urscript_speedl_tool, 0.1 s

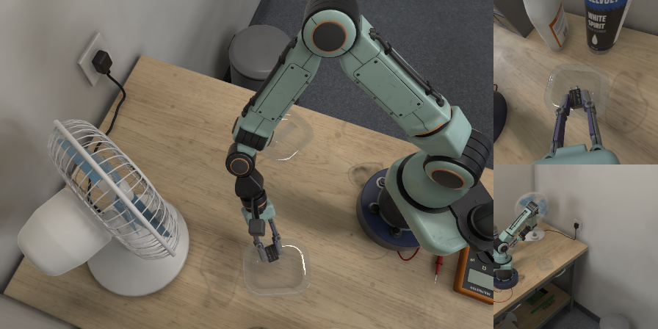R 38 808 160, 26 76 -60, -92 0 -39, 19. Camera 885, -1 92 38, 100 1 0

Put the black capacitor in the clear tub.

speedl(in_tool([-0.012, -0.002, 0.094, 0.01, -0.21, -0.01]), a=5)
rq_move(255)
